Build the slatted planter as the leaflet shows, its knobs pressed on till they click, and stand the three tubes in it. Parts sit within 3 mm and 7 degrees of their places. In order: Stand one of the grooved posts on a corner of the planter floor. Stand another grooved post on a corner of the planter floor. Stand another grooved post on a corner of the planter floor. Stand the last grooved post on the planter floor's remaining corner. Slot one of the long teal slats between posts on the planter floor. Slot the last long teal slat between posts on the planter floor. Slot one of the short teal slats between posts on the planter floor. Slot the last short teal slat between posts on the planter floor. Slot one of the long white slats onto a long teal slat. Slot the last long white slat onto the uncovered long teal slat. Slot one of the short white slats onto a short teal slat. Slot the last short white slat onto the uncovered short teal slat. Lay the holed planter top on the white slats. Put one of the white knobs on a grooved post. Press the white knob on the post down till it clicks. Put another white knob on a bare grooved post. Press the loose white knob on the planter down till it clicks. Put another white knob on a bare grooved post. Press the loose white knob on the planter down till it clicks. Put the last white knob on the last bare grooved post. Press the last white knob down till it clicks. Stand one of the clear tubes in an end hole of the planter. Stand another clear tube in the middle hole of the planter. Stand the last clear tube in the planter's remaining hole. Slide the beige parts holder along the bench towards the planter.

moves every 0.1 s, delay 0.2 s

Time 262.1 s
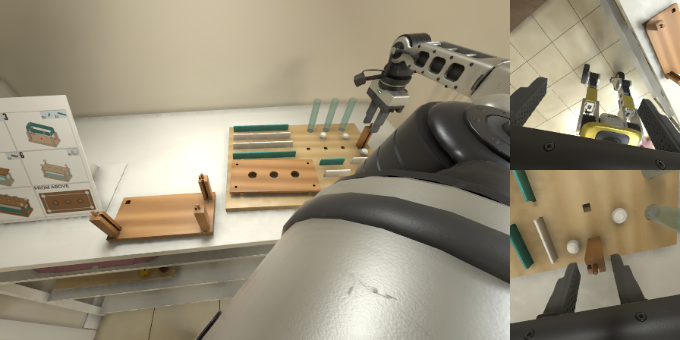C548 R591600379500600500495500600038e599537308 L410523251500600500566500575110e404482180 E451548

R500507500500500500462
hold
hold
hold
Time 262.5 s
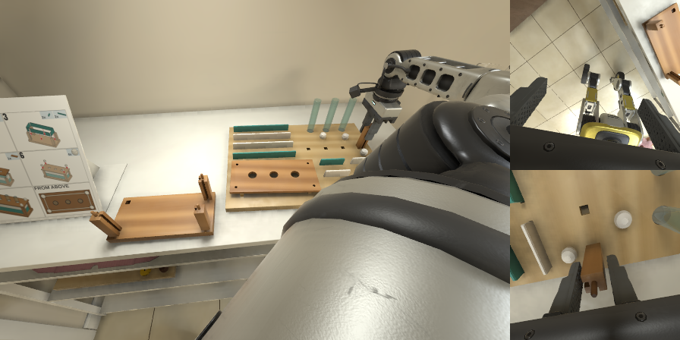C548 R591604379500600500495500600022e599537309 L410523251500600500566500575110e404481180 E451548

R500498499
R499486499
R495474498
R478470493
R459474487e502500496
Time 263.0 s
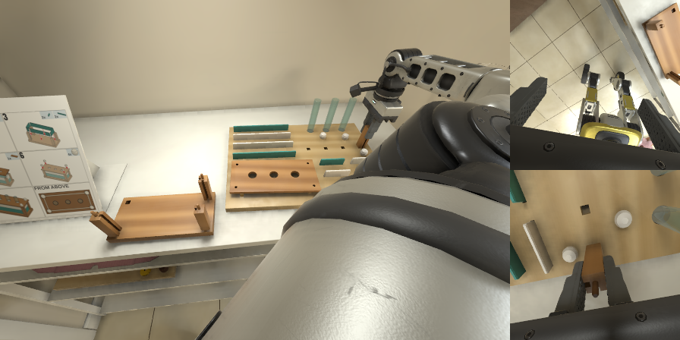C548 R591600379500600500495500600022e600537308 L410523251500600500566500575110e404481180 E451548

R445484483e500501500
R439494481e498500504
R437500480e496499508
R436501480500499501500e492498514
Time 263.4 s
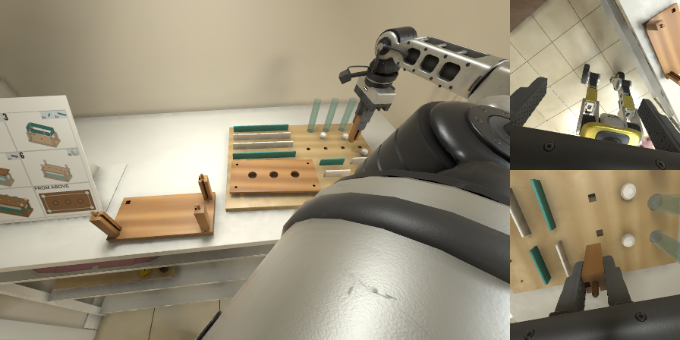C548 R573591374501600500495500600022e600536307 L410523251500600500566500575110e404482180 E451548

R436501480e488496520
R436501480e484494525
R437501479e480494528
R437500480e475491532
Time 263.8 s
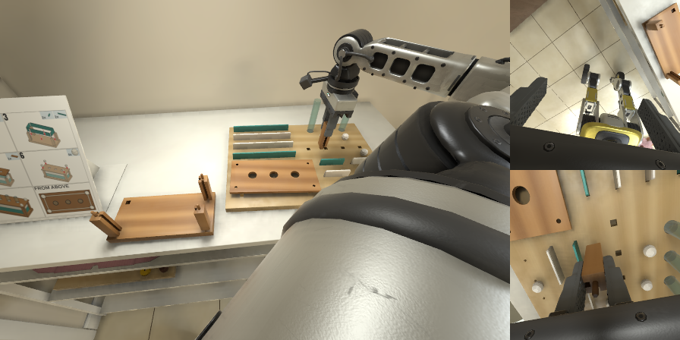C548 R546591365501600501494499600022e595534315 L410523251500600500566500575110e404482180 E451548

R437500480e469490534
R437501480
R436500480
R437500480
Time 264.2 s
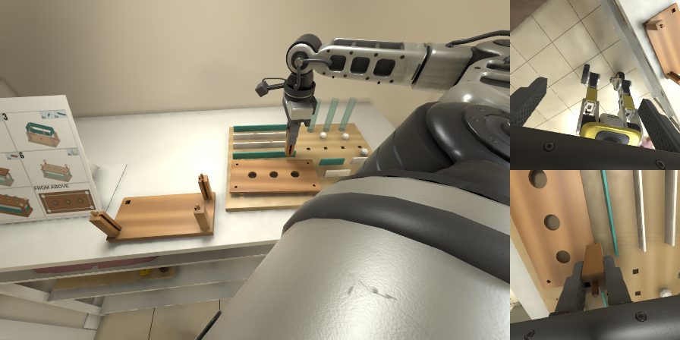C548 R519591357501600501494500600022e582530330 L410523251500600500566500575110e404481180 E451548

R437500480e446488529
R437500480e443486525
R437499480500499501500
R437500480
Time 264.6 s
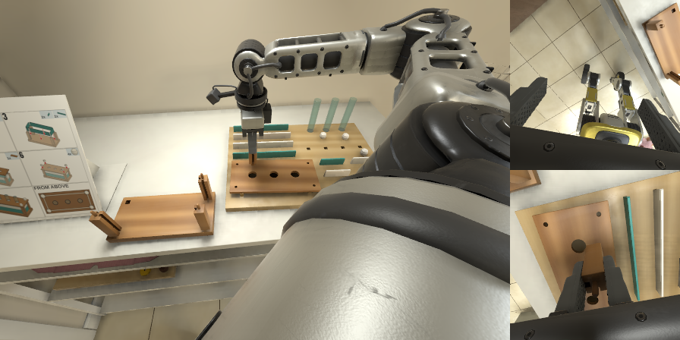C548 R488591348500600500494500600022e559526343 L410523251500600500566500575110e404481180 E451548

R437500480
R436500480
R437500479
R437500480
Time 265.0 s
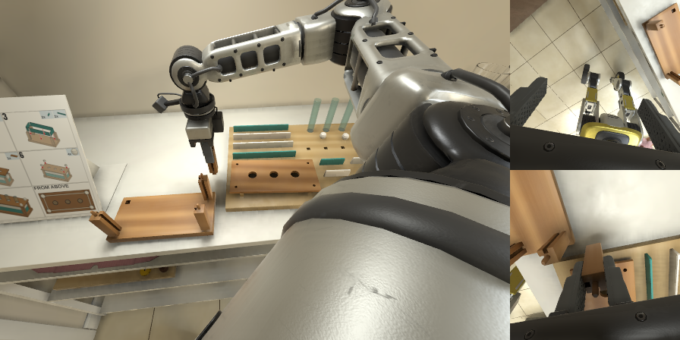C548 R461591339500600500494500600022e532524347 L410523251500600500566500575110e404481180 E451548

R437500480
R437500480e437500478
R438500481
R442500482
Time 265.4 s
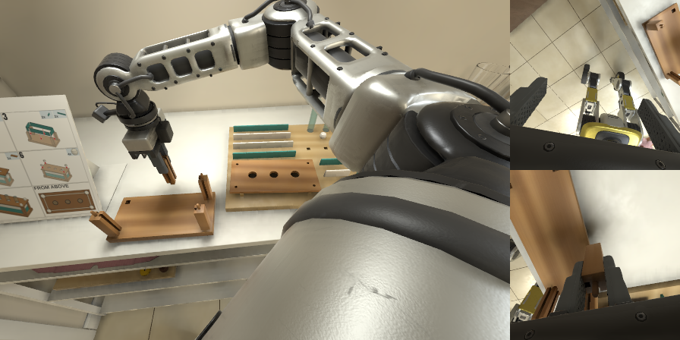C548 R438591332500600500494500600022e505524341 L410523251500600500566500575110e404482180 E451548

R456505486
R472509492
R487507498
hold
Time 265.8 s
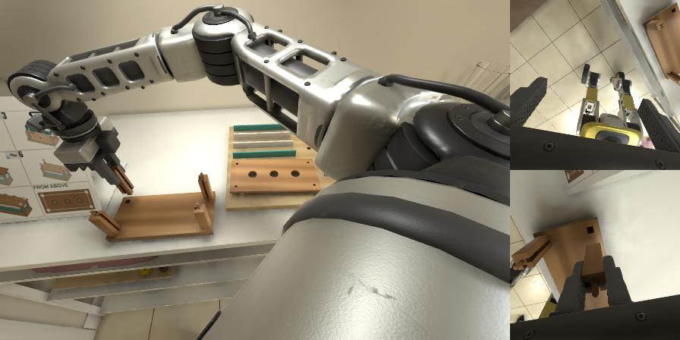C548 R415593325500600500494500600022e486527330 L410522251500600500566500575110e405481180 E451548

hold
hold
hold
hold
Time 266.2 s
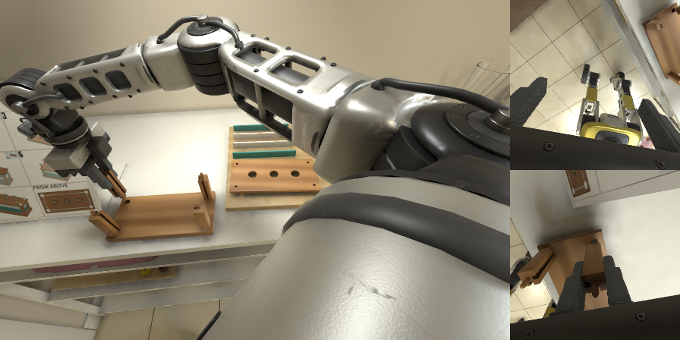C548 R414593324500600500493500600022e486527329 L410522251500600500566500575110e405481180 E451548

R500501500
R500503500
R500505500
R499506500500499499500
R499506500
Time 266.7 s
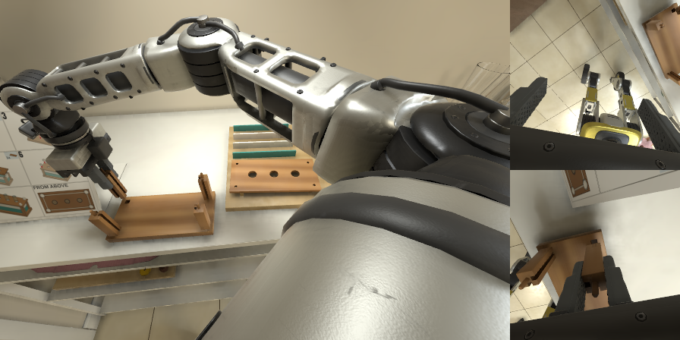C548 R414595325500600500493500600022e485528329 L410522251500600500566500575110e405481180 E451548

R500506499
R500506500
R500506500
R499506500
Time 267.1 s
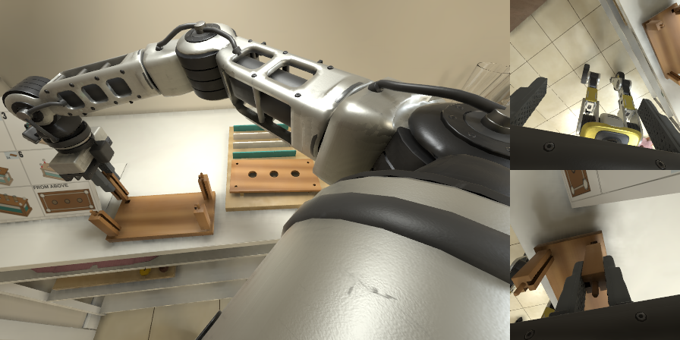C548 R414597325501600500493500600022e485529329 L410522251500600500566500575110e404481180 E451548

R499506500
R500506500
R501506500
R500506500
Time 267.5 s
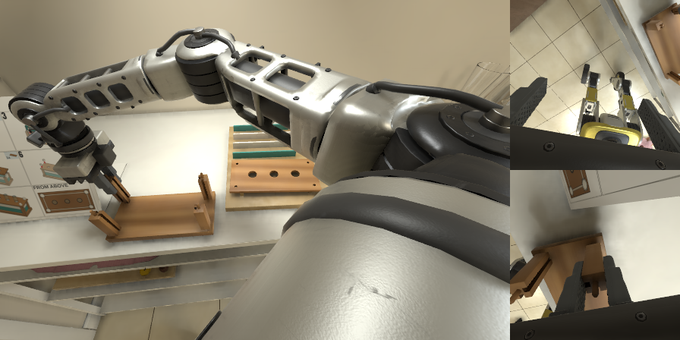C548 R414600324501600500493500600022e484531328 L410522251500600500566500575110e405481180 E451548

R500505500
R500503500
hold
hold
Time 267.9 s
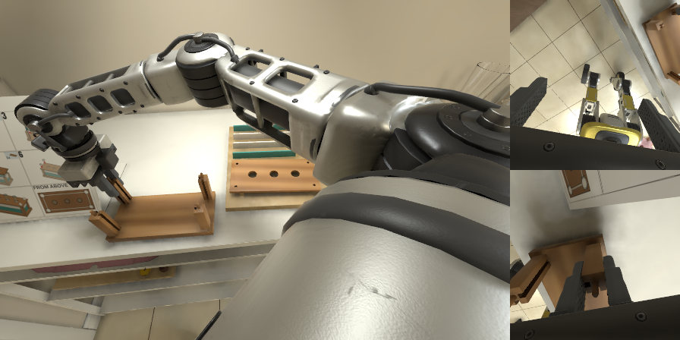C548 R414602324501600500493500600022e484532328 L410522251500600500566500575110e405481180 E451548

R500501500
R500502500500500500516
hold
hold
hold
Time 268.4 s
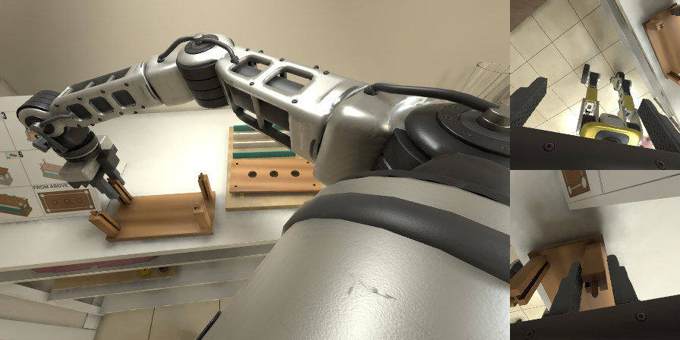C548 R414602324501600500493500600038e484532328 L410522251500600500566500575110e405481180 E451548

R500497500
R501481501
R506464503
R522465510
R540478518500500500497
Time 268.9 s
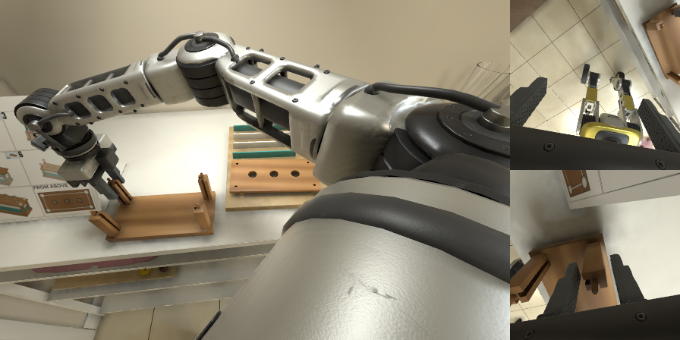C548 R415595325500600500493500600038e486528329 L410522251500600500566500575110e405481180 E451548

R550492524
R552501525499501500500
R553506524
R553506524
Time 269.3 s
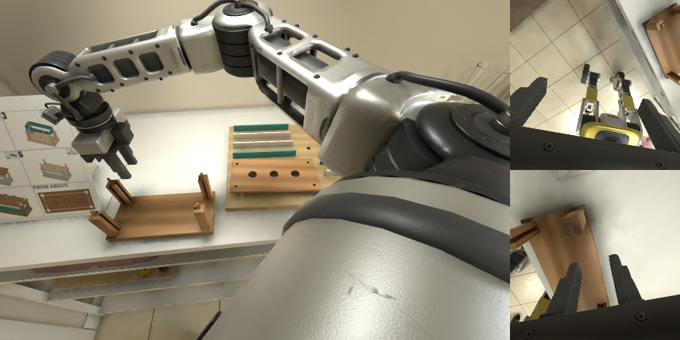C548 R434589334500600500493500600035e505524341 L410522251500600500566500575110e404481180 E451548

R553506524e552499513
R552506525500501499497e550499508
R552506524e551501505
R553506524e552504501
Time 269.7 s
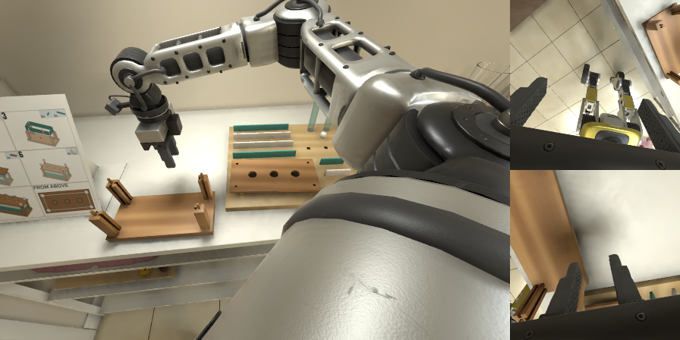C548 R454592342500600500494500600033e527524347 L410523251500600500566500575110e404482180 E451548

R553505525e552502497
R553507524
R551504524
R552505524500501500497
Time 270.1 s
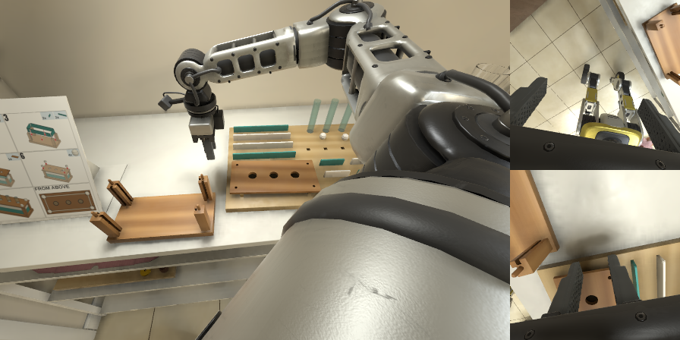C548 R479595354500600500495500600032e549526346 L410523251500600500566500575110e404481180 E451548

R552506524
R550506523
R539508518
R526509512
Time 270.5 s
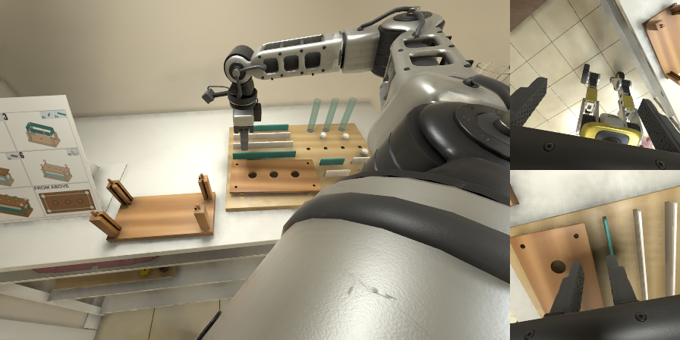C548 R501597364500600500495500600029e568529339 L410523251500600500566500575110e404481180 E451548

R512507506
hold
hold
hold
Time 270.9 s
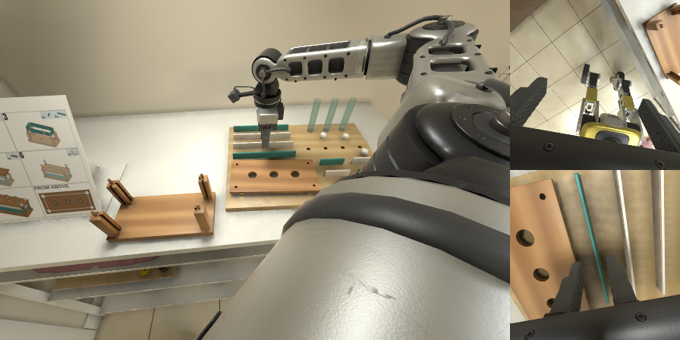C548 R508600367500600500495500600029e572530337 L410523251500600500566500575110e404481180 E451548

hold
R500515500500500500492
R500530500
R501533500
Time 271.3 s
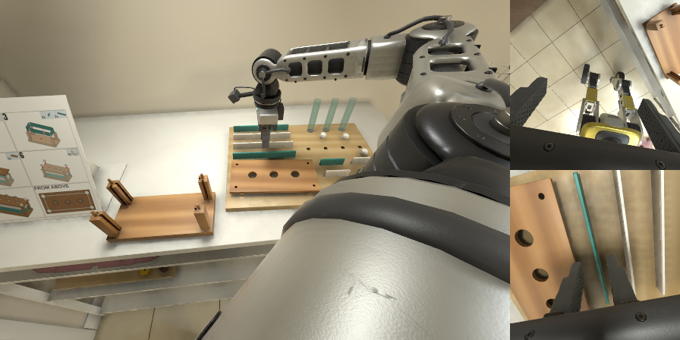C548 R508604367500600500495500600021e571530338 L410523251500600500566500575110e404481180 E451548

R501526501
R500516500
hold
R500501500
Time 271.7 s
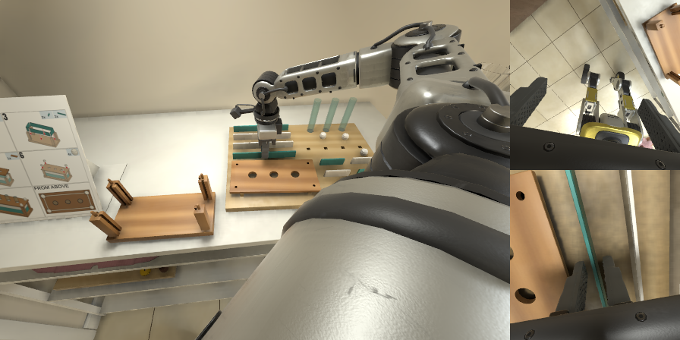C548 R508613367500600500495500600021e569532339 L410523251500600500566500575110e404481180 E451548

hold
R500500500500500500479
hold
hold
hold
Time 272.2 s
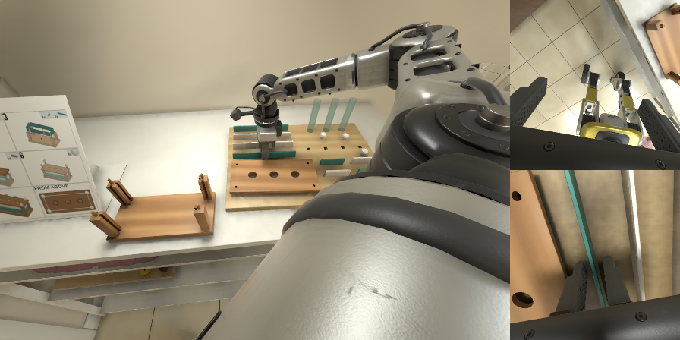C548 R508614367500600500495500600004e569532339 L410523251500600500566500575110e404481180 E451548

R500493500
R499482500
R491474495
R477472486e492493505
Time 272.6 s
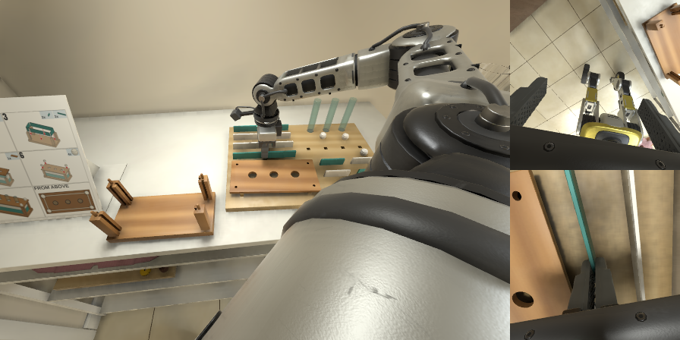C548 R508612367500600500495500600004e570531338 L410523251500600500566500575110e404481180 E451548

R465475478e481491509 Le500498500
R459479475
R457483473
R456483473500499500500
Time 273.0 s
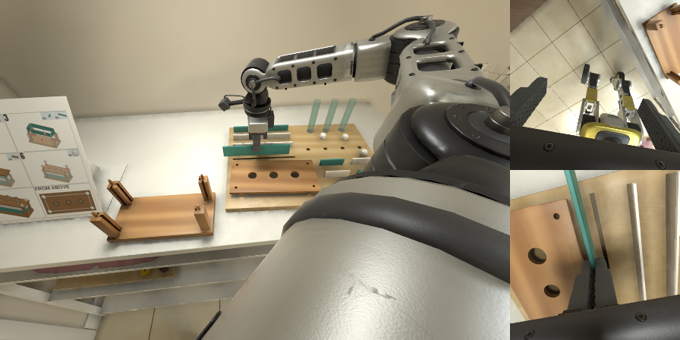C548 R495600359500600500495500600004e563529342 L410523251500600500566500575110e404482180 E451548

R456484473
R456484473e461489508
R456483473
R457483473500499500500
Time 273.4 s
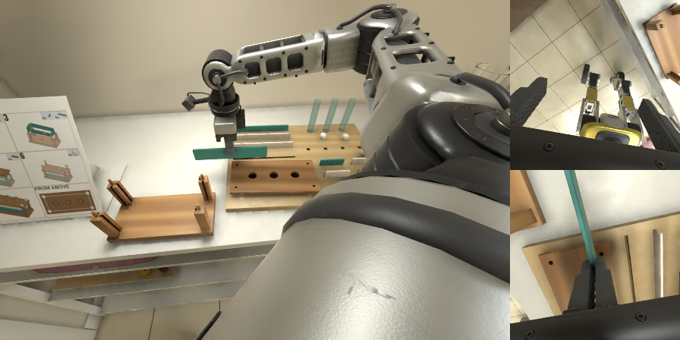C548 R476593348500600500494500600004e547525346 L410523251500600500566500575110e404481180 E451548

R457483473
R457484473
R456484473
R457485474
